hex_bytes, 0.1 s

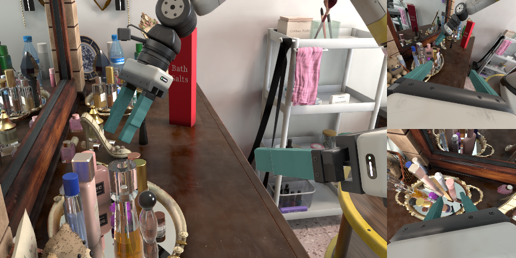R -147 292 660, -44 82 -37, -65 0 76, 50. L 134 183 364, -39 40 83, 91 3 41, 110. Camera 1305, 0 40 92, 100 -1 0

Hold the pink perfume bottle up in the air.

7F68058948147FE7FD8AD800800800800800800000
